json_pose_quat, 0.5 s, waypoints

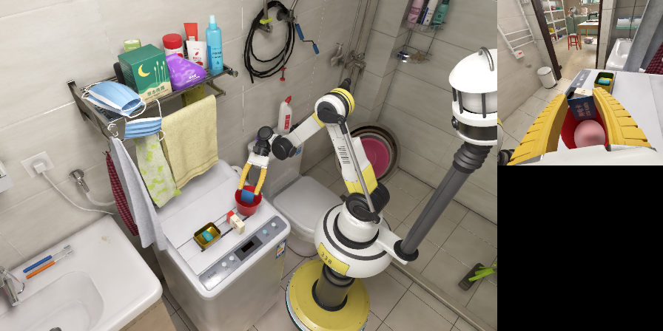R 266 -391 1030, 79 40 -47, 49 -87 10, 51. Camera 855 252 2076, -47 -52 -71, -74 67 0
{"arm": {"position": [0.266, -0.391, 1.030], "rotation": [0.090, -0.822, -0.244, -0.508], "gripper": 0.051}}

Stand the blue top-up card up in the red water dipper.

{"arm": {"position": [0.269, -0.396, 0.978], "rotation": [0.090, -0.824, -0.245, -0.504], "gripper": 0.048}}
